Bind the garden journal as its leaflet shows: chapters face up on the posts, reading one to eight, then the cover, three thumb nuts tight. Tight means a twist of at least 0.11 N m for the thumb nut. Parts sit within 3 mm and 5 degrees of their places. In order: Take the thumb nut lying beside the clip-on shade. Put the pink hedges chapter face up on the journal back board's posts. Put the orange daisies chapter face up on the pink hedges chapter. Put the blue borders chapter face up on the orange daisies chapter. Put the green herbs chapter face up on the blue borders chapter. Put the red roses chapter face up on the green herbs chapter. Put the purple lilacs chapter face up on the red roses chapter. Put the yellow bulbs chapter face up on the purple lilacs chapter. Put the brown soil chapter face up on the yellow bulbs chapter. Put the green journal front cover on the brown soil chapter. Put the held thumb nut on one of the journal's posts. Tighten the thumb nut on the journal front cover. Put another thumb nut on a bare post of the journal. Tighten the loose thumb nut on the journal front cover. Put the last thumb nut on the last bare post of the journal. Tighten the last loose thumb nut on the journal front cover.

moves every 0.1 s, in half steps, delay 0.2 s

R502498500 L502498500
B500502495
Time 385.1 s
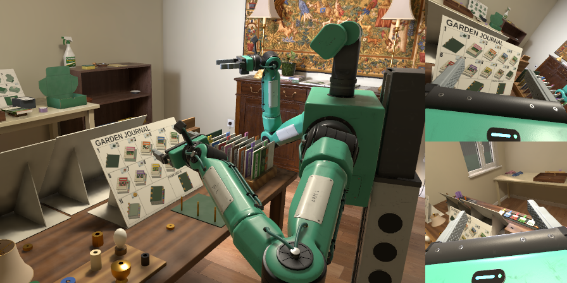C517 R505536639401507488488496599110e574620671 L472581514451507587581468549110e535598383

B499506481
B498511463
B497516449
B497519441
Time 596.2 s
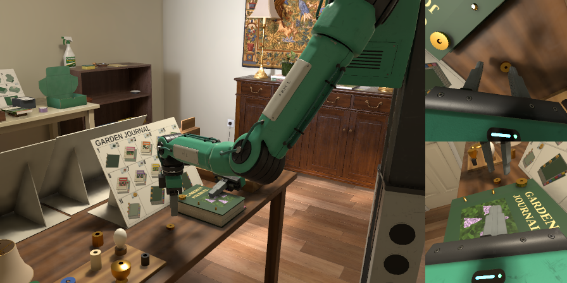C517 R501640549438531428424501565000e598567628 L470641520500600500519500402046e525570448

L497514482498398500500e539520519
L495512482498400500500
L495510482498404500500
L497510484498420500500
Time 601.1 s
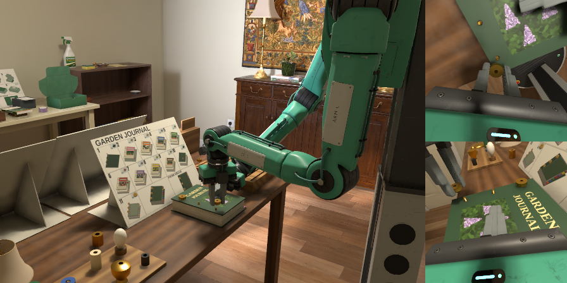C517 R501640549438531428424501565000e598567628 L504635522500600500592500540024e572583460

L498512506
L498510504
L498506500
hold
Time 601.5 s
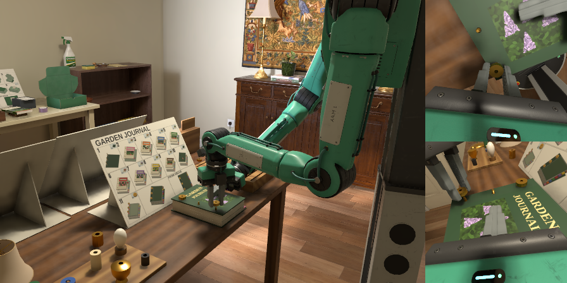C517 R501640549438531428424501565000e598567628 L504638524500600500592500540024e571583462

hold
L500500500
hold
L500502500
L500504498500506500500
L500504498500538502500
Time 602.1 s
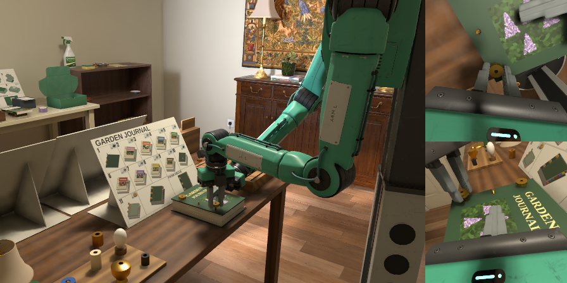C517 R501640549438531428424501565000e598567628 L503639525500600500592500540024e571583462

L498502500500574502500
L498502498502590500500
L498504498502592500500
L498504498502592500500
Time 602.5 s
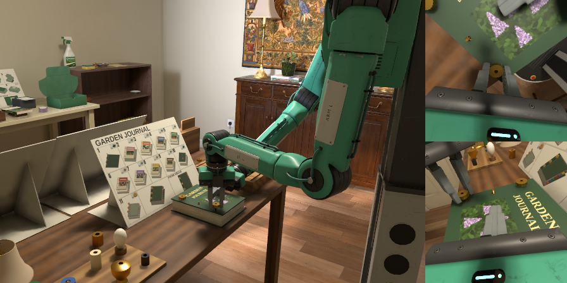C517 R501640549438531428424501565000e598567628 L503639525500600499600501503024e567583458

L500502498502592500500
L500502498502592500500
L498504500502592500500
L498504500500592500500
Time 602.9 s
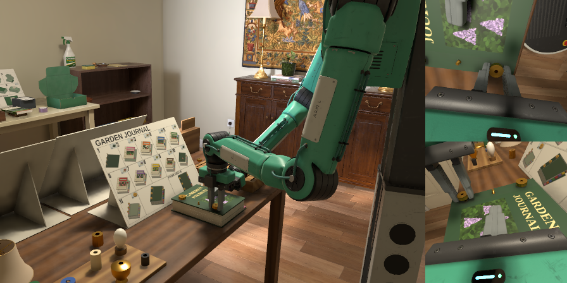C517 R501640549438531428424501565000e598567628 L503640525499600500578501438024e556581449

L500504498500592500500
L500504496502592500500
L500504496500592500500
L500504496500592500500
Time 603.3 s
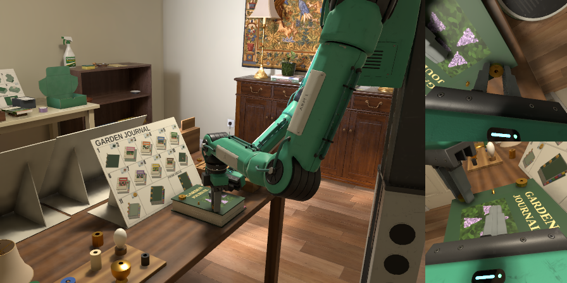C517 R501640549438531428424501565000e598567628 L503641525499600500519500402024e544578443

L500504494500592500500
L500504494500592500500
L498506494500592500500
L498506494500592500500
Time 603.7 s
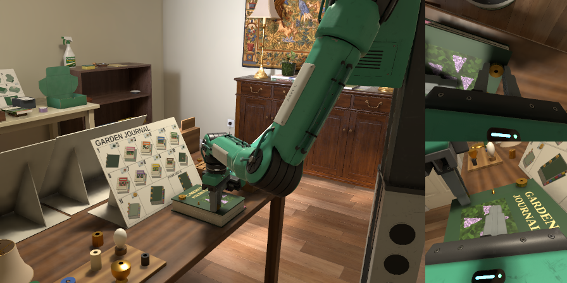C517 R501640549438531428424501565000e598567628 L503641525500600501452500412024e533573439

L499504492500592502500
L499504492500592502500
L499504492498592502500
L497504492498592502500
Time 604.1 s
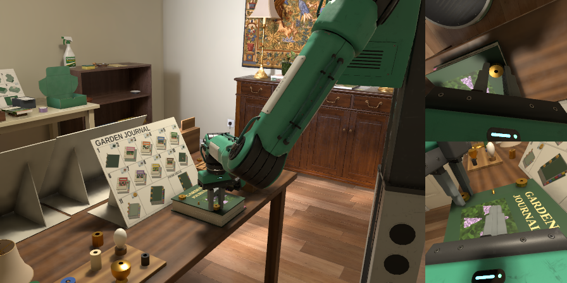C517 R501640549438531428424501565000e598567628 L503641526500600501410500456024e524567438

L497504492500594500500
L497506492500594502500
L497506490498592502500
L495504490498592502500
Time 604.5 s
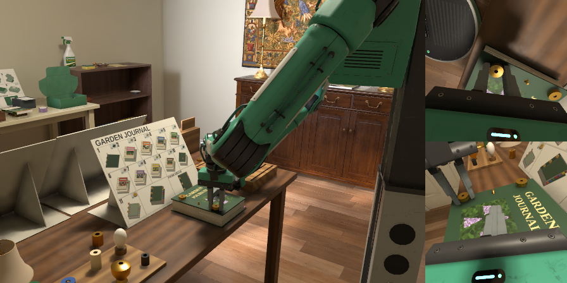C517 R501640549438531428424501565000e598567628 L504641526501600502406500534024e515561438

L495504490498592502500
L495504490498592502500
L495504492500592502500
L495504492500592502500
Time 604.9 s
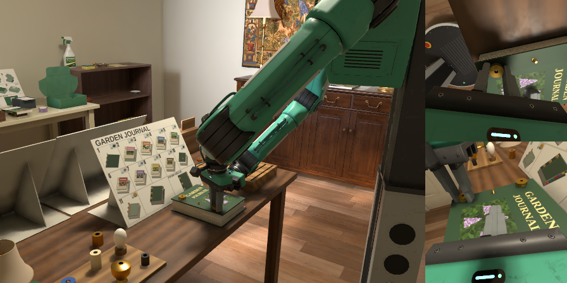C517 R501640549438531428424501565000e598567628 L504641526501600501442500582024e507554439

L493504491500594502500
L493504491500594502500
L493506491500590504500
L493506491498562504500
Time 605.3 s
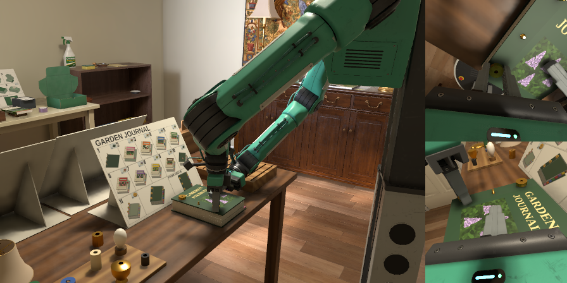C517 R501640549438531428424501565000e598567628 L504641526501600501509499600024e500548442

L493504491498524502500
hold
hold
L494504494
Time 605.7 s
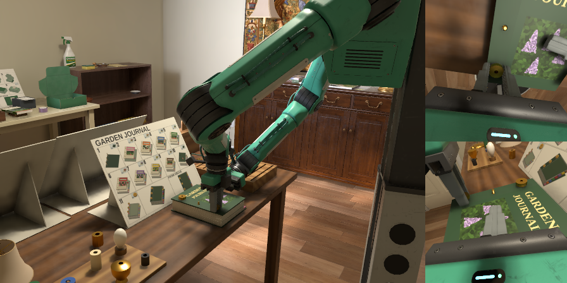C517 R501640549438531428424501565000e598567628 L504641526501600501552499586024e496544444

L496504496498498502514
L498504498498498502509
hold
L502500502500500500500
L500498502500492500500
L500498502500456500500
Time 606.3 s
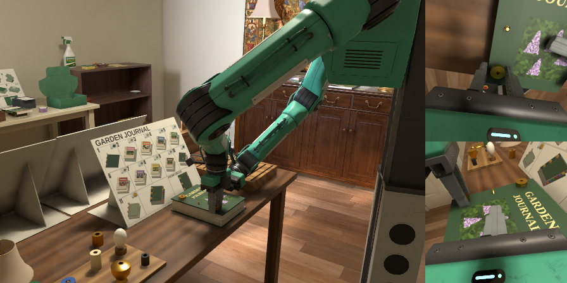C517 R500640549438531428424501565000e598567628 L504641525500600500551500586033e496544445

L502500500500416500500
L502500500500396500500
L500500500498394500500
L498500500498394500500
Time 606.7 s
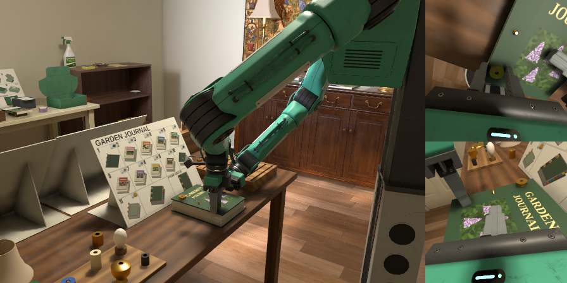C517 R500640549438531428424501565000e598567628 L504641525500600500521500598033e499547443

L500502500498392500500
L502500500500394500500
L500500502500394500500e537532493
L500500500498394500500
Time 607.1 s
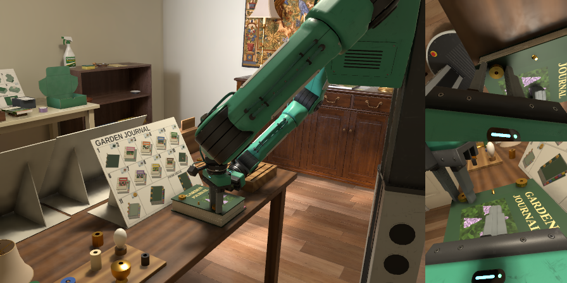C517 R500640549438531428424501565000e598567628 L504641525501600500444500583033e508555439

L500500500498394500500
L500500502498392500500
L500502502498394500500
L502502500498394500500
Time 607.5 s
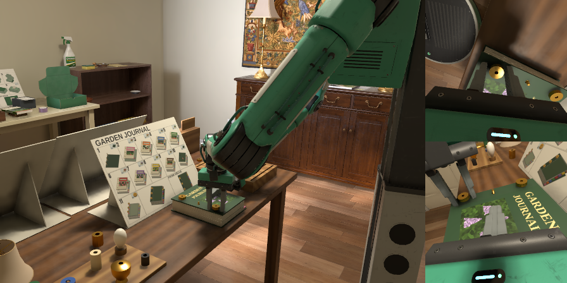C517 R500640549438531428424501565000e598567628 L504641525501600500404500527033e517563438

L502500500500394500500
L500500502500394500500
L500500502498394500500e551528514
L500500500498394500500
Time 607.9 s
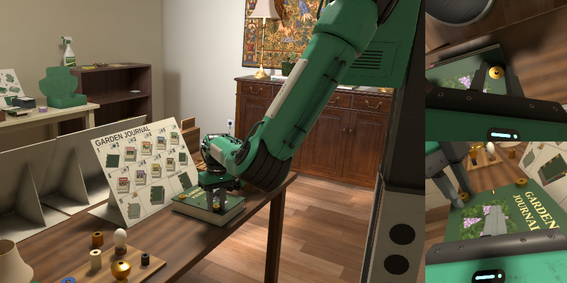C517 R501640549438531428424501565000e598567628 L504641525500600500414500449033e528570438

L500500500498394500500
L500500500498394500500
L500500500498394500500
L500500500498394500500e562520533
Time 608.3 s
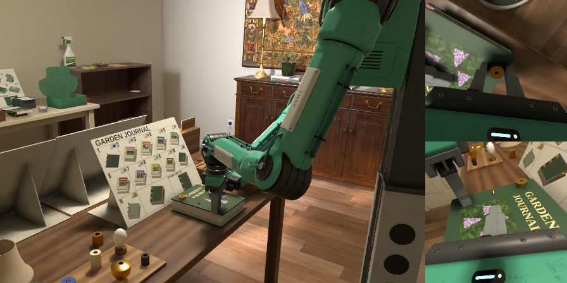C517 R501640549438531428424501565000e598567628 L504641525500600500487500401033e541576442

L500500502498394500500
L500500502498394500500
L500500502498394500500e565512545
L500498502498394500500
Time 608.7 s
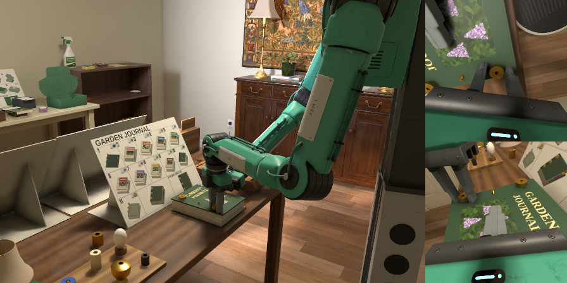C517 R501640549438531428424501565000e598567628 L504641525500600500563500422033e555581449

L500498500498394500500
L500500500498394500500e560500557
L500500502498402500500
L498500500498438502500
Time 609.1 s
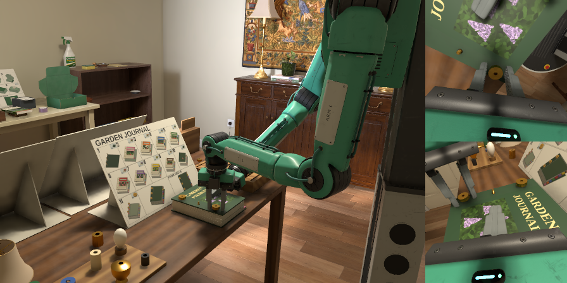C517 R501640549438531428424501565000e598567628 L504641525501600500600499492033e569583461

L498500500
hold
L500500500500502500484
hold
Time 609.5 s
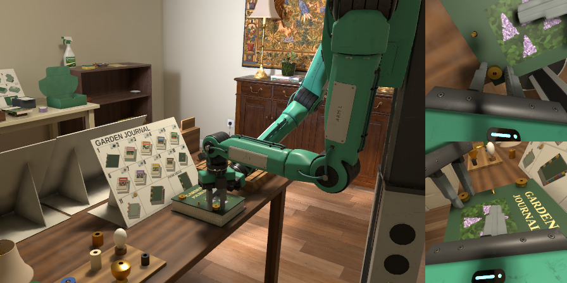C517 R501640549438531428424501565000e598567628 L504641525500600500592500538033e577582469

hold
hold
L502500500500508498500
L502500500502546500492e474504468
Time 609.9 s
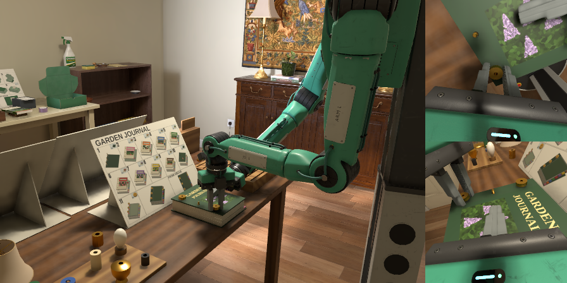C517 R501640549438531428424501565000e598567628 L503641525500600499592501538024e576582469

L502500500502588500500
L502500500502606500500
L502500500502610500500e435498439
L500500498502610500500
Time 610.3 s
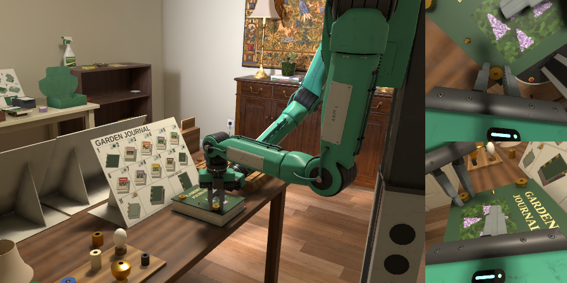C517 R501640549438531428424501565000e598567628 L503641525499600500599501515024e571583462

L500500498502608500500
L498500500502610502500e431484455
L498500500502610502500
L498500500502610502500
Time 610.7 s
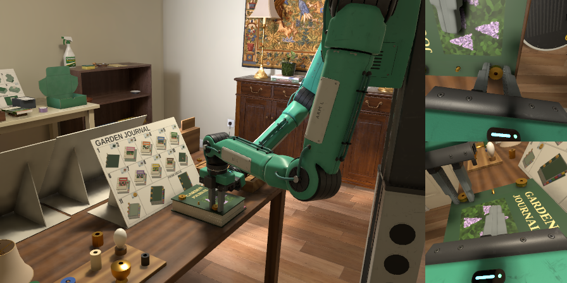C517 R501640549438531428424501565000e598567628 L504641525500600500571500430024e557582451

L496500500502608500500
L496500502502610500500e430472473
L496500502504610502500
L496500504504610502500
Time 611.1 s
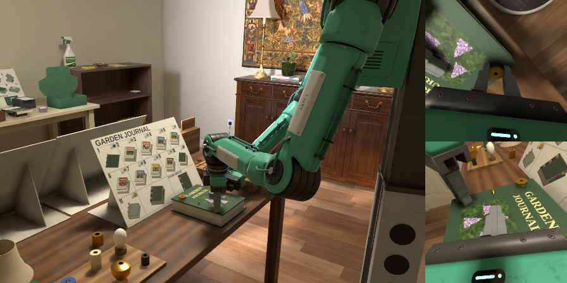C517 R501640549438531428424501565000e598567628 L504641525500600499497499400024e543577443

L496500504502610500500
L498500504502608500500
L498500504504608500500e442464496
L498500504504610500500
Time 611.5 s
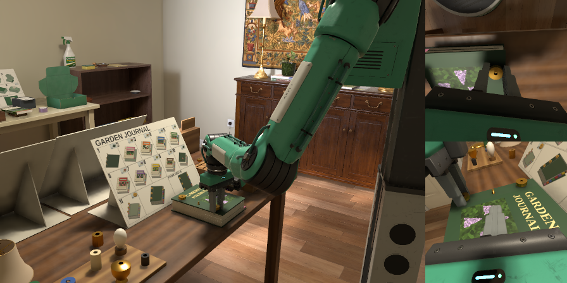C517 R501640549438531428424500565000e598567628 L504641525500600499423500436024e529570439

L500500504502610500500
L500500504502610500500
L502500504502610500500
L502500504502610500500
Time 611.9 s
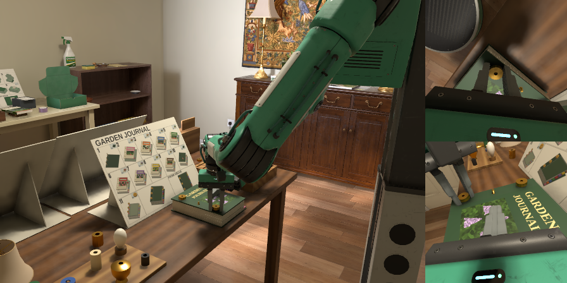C517 R501640549438531428424501565000e598567628 L504641525500600500400500502024e517563438

L502500502502610500500
L504500502502610500500e455462513
L504500500502610500500
L504500500502610500500
